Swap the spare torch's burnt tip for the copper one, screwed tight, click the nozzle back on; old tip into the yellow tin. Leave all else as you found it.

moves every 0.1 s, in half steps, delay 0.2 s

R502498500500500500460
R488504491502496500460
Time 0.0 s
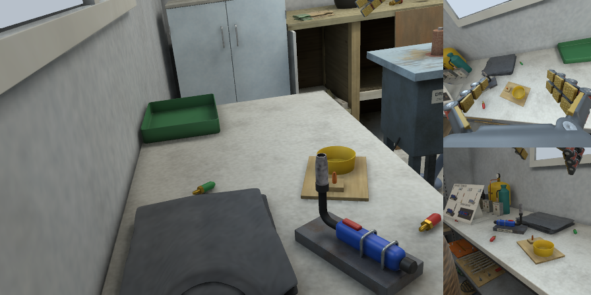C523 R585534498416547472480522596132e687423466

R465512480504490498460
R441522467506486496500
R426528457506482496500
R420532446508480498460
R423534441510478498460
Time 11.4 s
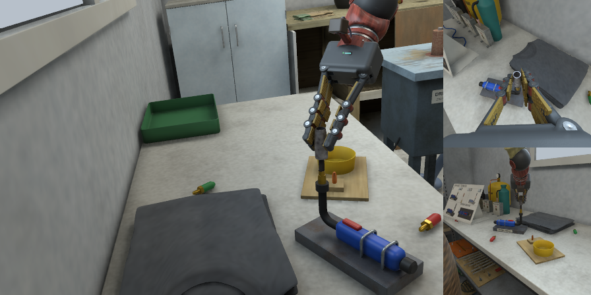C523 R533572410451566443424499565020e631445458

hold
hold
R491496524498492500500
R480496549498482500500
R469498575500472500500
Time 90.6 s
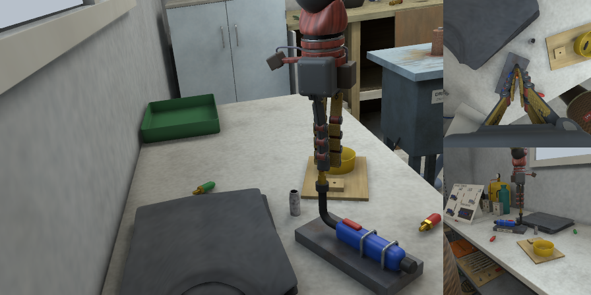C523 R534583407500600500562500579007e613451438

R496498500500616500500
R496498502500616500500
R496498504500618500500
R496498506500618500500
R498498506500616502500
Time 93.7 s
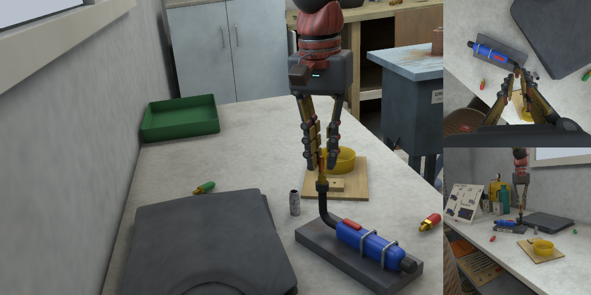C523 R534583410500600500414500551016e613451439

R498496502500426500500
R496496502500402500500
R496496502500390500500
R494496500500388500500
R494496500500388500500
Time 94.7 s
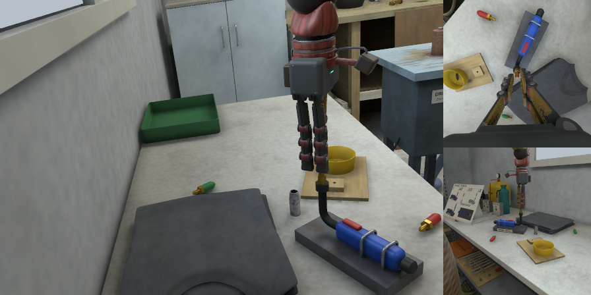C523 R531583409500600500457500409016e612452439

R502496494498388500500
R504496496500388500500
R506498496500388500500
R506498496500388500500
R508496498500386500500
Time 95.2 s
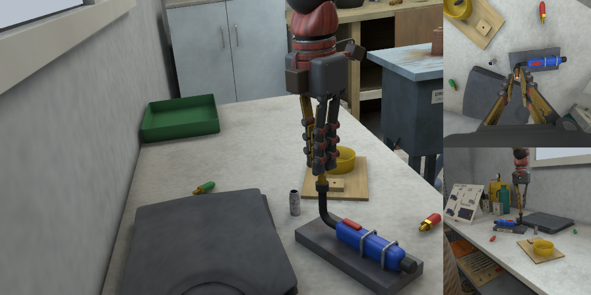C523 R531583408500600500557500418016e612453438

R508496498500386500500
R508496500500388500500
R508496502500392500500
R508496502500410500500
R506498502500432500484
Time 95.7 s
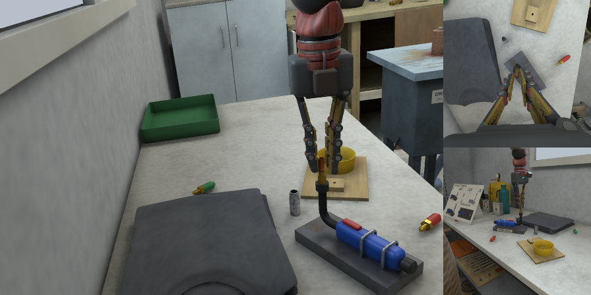C523 R533583407500600500600500508016e613452438

R504498502500462500500
hold
hold
hold
hold
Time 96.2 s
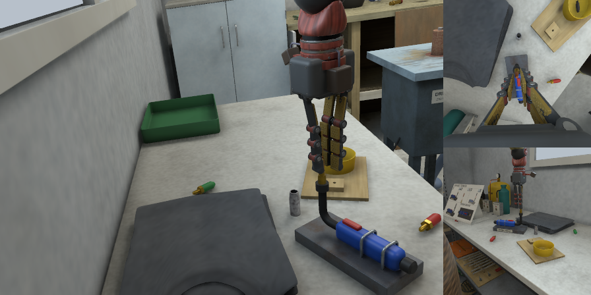C523 R534583407500600500587500548016e613452438

hold
hold
hold
hold
R502496502500502500500
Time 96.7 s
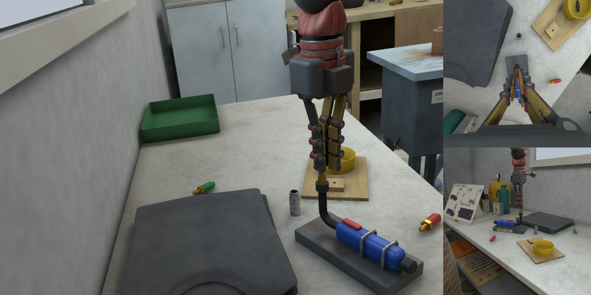C523 R534583407500600500588500548007e613452438

R500496502500522500500
R500496502500546500500
R498496502500578500500
R496496502500604500500
R496496504500614500500
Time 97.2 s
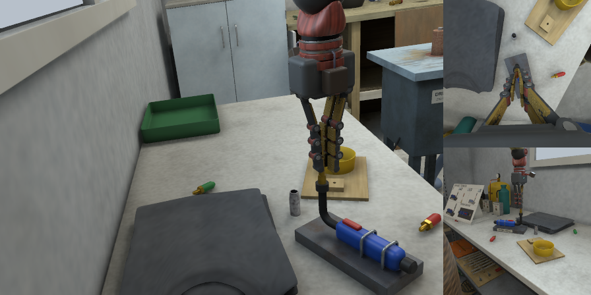C523 R533583407500600500597500526007e613452438

R496496506500616500500
R498496506500618500500
R498496508500618502500
R500496508500618502500
R502496508500618500500
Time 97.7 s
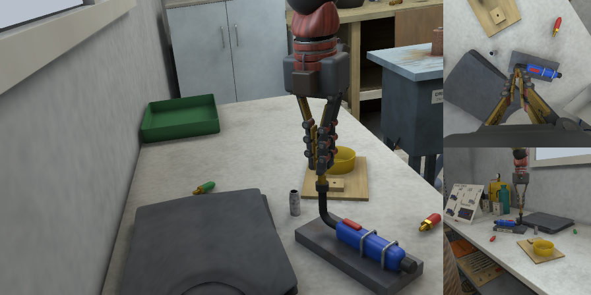C523 R531583407500600500569500428007e612453438

R502496508500618500500
R504496508500618500500
R506496508500616500500
R506496508500616500500
R508496506500618500500
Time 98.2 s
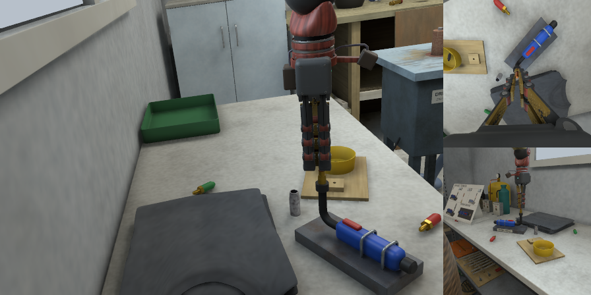C523 R531583409500600500467500406007e612453439

R508496504500618500500
R510496504500618500500
R510496502500616500500
R508496500500596500500
R506496500500570500500
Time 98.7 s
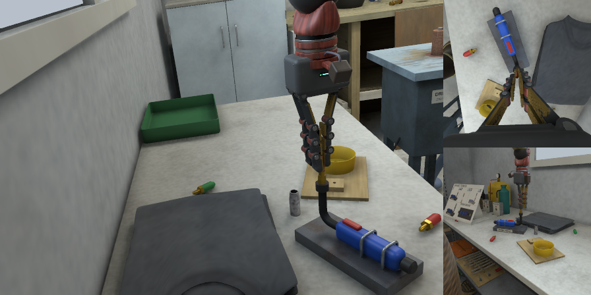C523 R532583410500600500401500486007e613452440

R504496500500538500500
R502496500500514500500
hold
hold
hold
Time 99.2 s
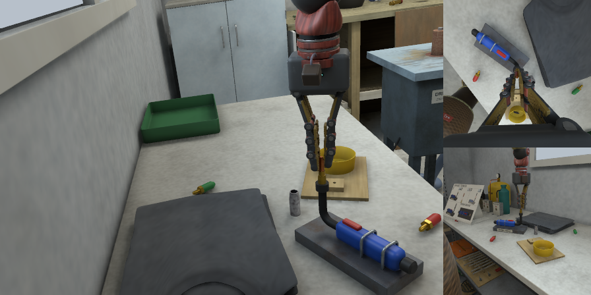C523 R533583410500600500404500529007e613451440

R502496500500512500500
R504496500500526500500
R504496500500532500500
R504496500500532500500
R504496500500532500500
R504496500500530500500
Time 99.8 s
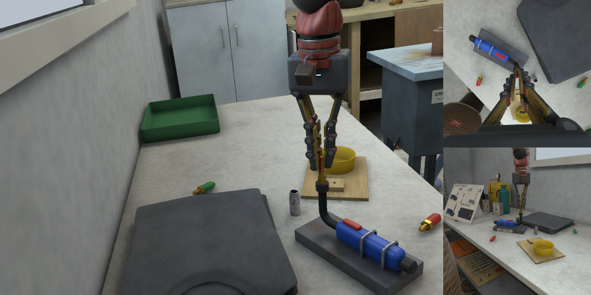C523 R533583410500600500410500544007e613451439

R502496500500524500500
R502496502500494500500
hold
hold
hold
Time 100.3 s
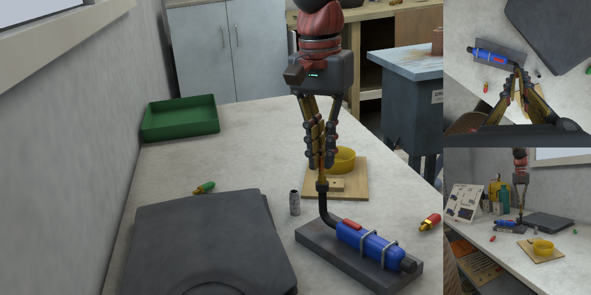C523 R534583410500600500418500558007e614451439

hold
R502496500500500500512
hold
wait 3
R502498502
hold
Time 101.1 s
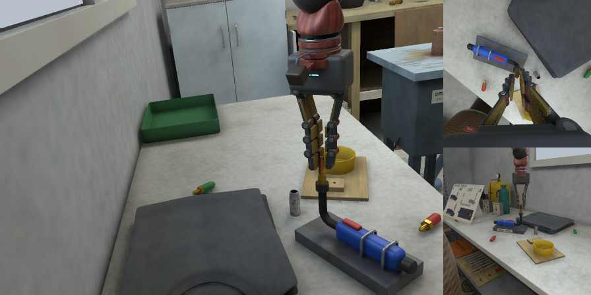C523 R534583410500600500417500556014e614451439

hold
R502492502
R502468502
R500446508498500502527
R494448536488498507500
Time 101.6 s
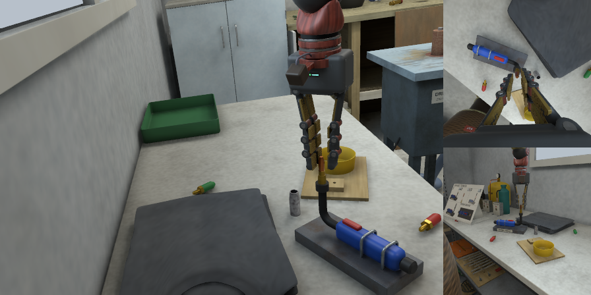C523 R534582410500600500417500556019e614451439

R491468566477496511500
R486484587469494515500
R482494591467492517500
R484508583467492517500
R487520569467492517500
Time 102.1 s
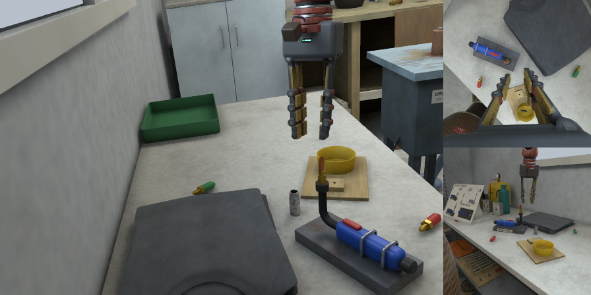C523 R531573424491598482415502553037e620443451

R492540552467492519500
R494558536467492519500
R497574522467494519500
R499584512467494519500
R502586506469494519500
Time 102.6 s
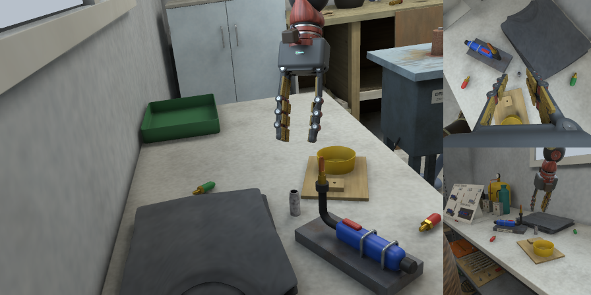C523 R527584439478585453411502545046e617448468

R502578504471494517500
R504560504477494513500
R504542502484496509500
R504518498
R506504498498500502500
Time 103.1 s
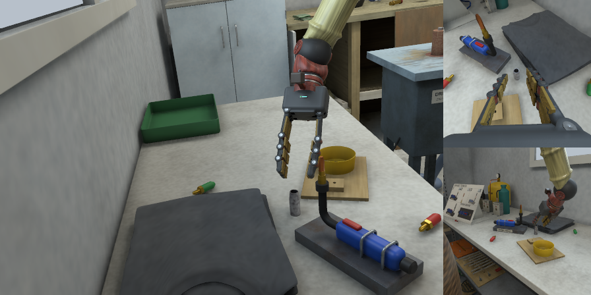C523 R527604441471568432408501540046e608470478

hold
hold
hold
hold
hold
R502496496
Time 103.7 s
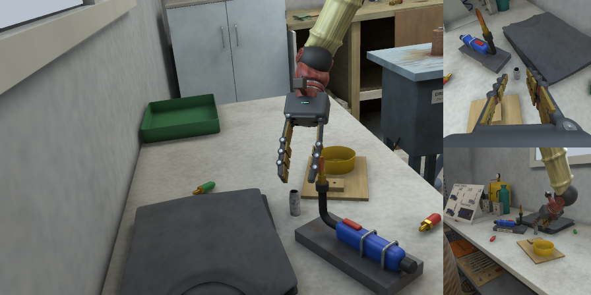C523 R527606441470566431408500539046e606474480

R504496496
hold
hold
hold
R497510486
R493524474
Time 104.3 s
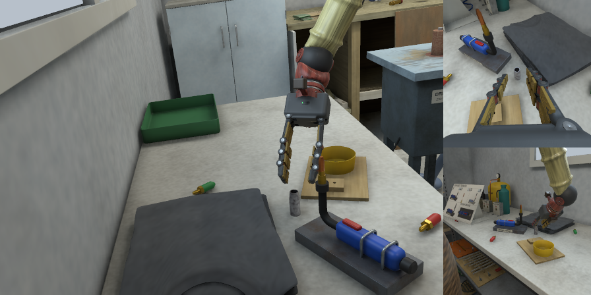C523 R527606441470566431408500539046e606473480

R491534468
R491532470
R491526476
R495518482
R499508488
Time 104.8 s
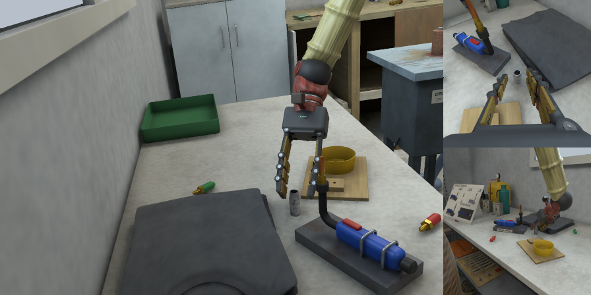C523 R525612435471566430408500539046e603479476

hold
hold
R502496500500500502460
R502496500500500500460
R502496500500500500460
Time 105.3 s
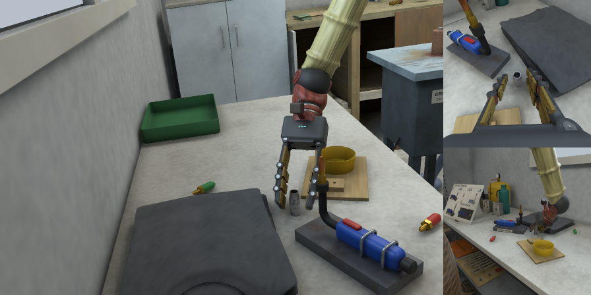C523 R523616432470566431408500539046e601482475

hold
R502496498500500500460
R502496498500500500462
hold
hold
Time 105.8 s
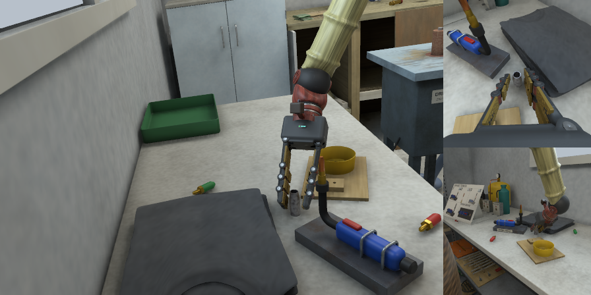C523 R523616432470566431408500539030e601482475

hold
hold
hold
hold
hold
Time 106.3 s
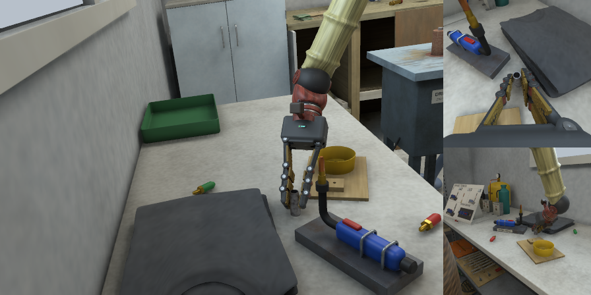C523 R523616432470566430408500539020e601482475

hold
R504474500
R504448500
R502416500
R502400498
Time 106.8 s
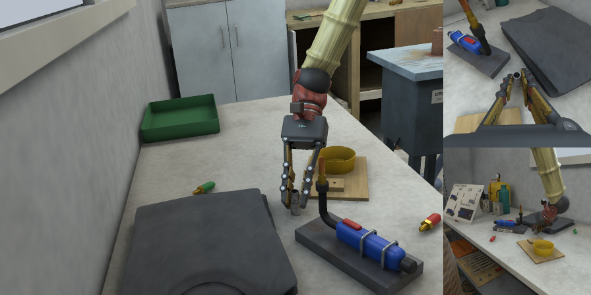C523 R524614432470565430408500539019e602481475

R500390498500500500500
R502388498
R502386498
R504392492
R516412465
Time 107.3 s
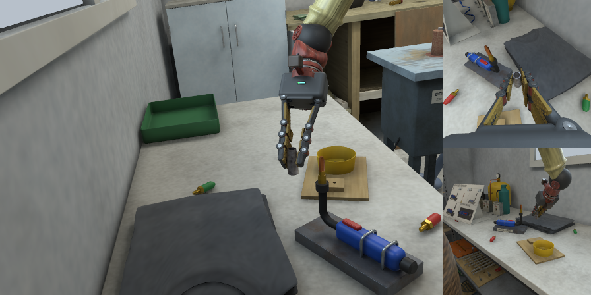C523 R524589432469566431408499540019e612462474

R529436435
R538468416
R538490416
R533500433
R524498455
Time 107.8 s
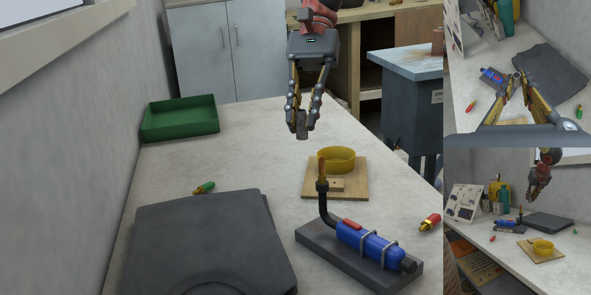C523 R529569421470566431408500540019e623449467

R511496478
hold
hold
hold
hold
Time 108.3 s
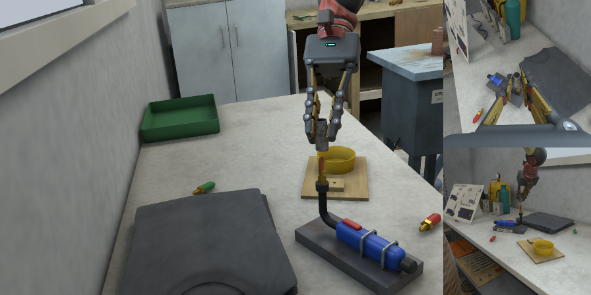C523 R533570410470566431408500540019e625448462

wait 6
R504496502
hold
hold
hold
R500516500
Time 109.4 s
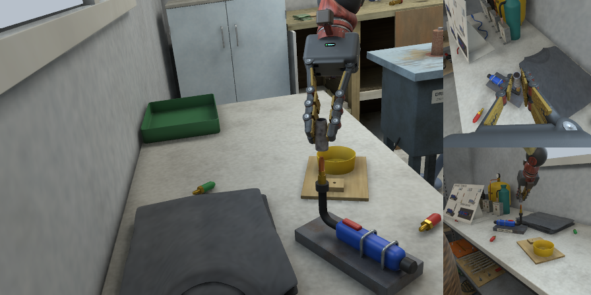C523 R533570410470566431408500540019e626448463

R498534498
R500542498
R500534500
R504528502
R504522502
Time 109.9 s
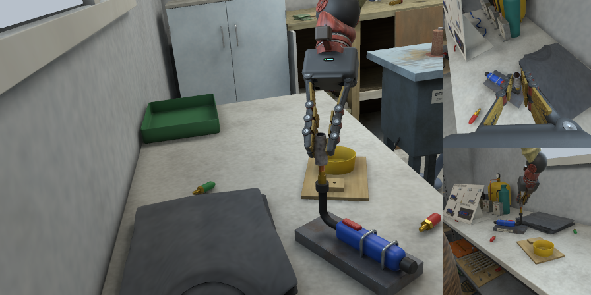C523 R533577410470566431408500539019e622452462

R502518500
R502518500
R502518500
R502518502502500500500
R502518502
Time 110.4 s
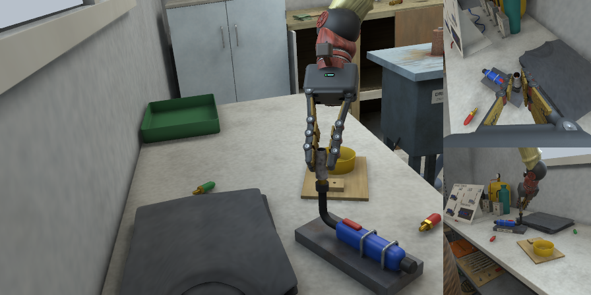C523 R533584410470565430408500539019e619456462

R502520502
hold
R502514502
hold
hold
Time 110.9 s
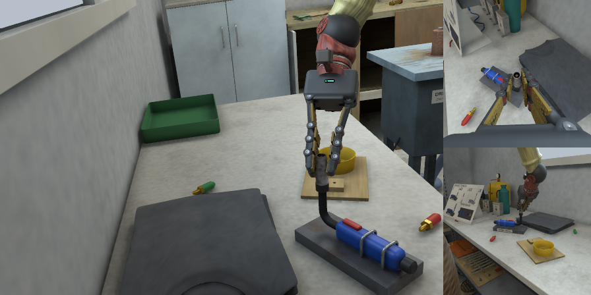C523 R533586410470565430408500539019e617458462

R502506502
R502502502
R502496502
R502492502
hold
hold
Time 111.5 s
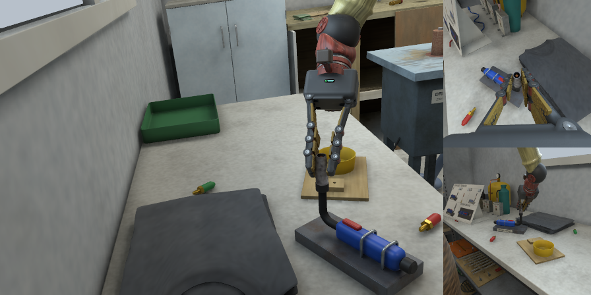C523 R533586410470566430408500539019e617458462

R502494502
R502496502500500500524
hold
hold
hold
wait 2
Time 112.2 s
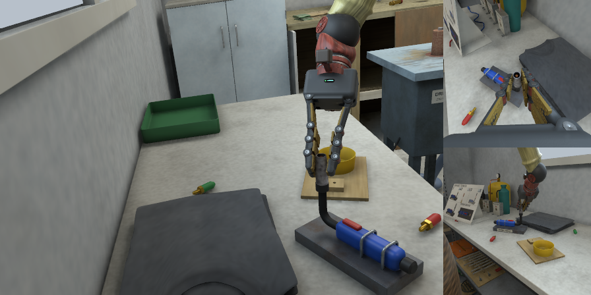C523 R533586410471566431408500539021e618457462

hold
hold
R504494502
R511476519
R518454537500500502540
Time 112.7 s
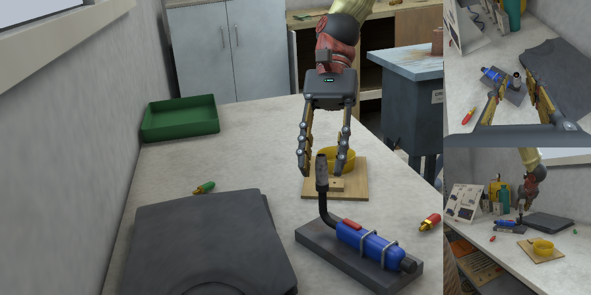C523 R533586410471566431408500539044e618457462

R524430549500500502540
R526416553500500500540
R522410547500500498540
R518416537500498498540
R513432527500498500540
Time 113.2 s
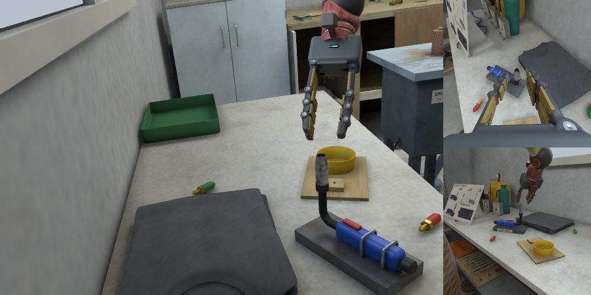C523 R538570421469565431408499540044e627448467

R509452516500498500540
R506476508500500498540
R502490502500500498540
R502496500500500500540
R502496500500500502540
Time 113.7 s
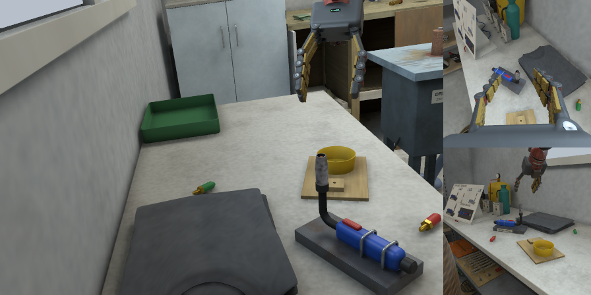C523 R540558426470566431408500540083e636439470

R504496500500500500536
hold
hold
hold
hold
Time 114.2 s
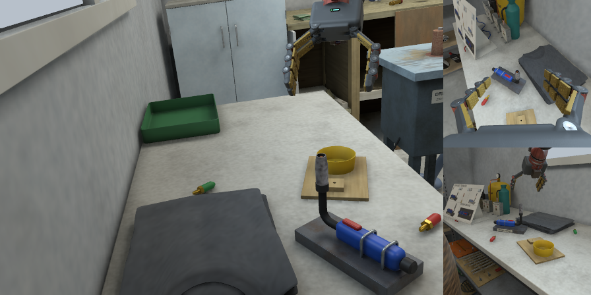C523 R540558426470566431408500540127e636439470

hold
hold
hold
hold
hold
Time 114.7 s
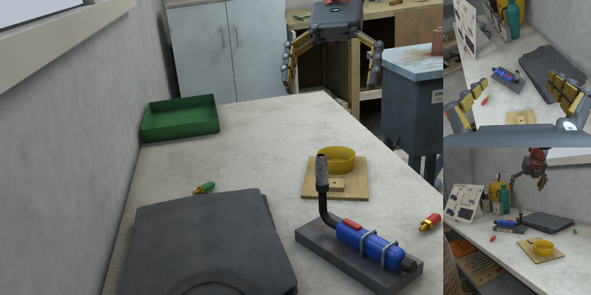C523 R540558426470566431408500540132e636439470

hold
hold
hold
hold
hold
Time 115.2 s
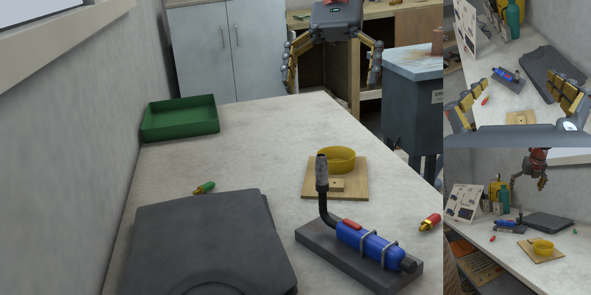C523 R540558426470566431408500540132e636439470

done
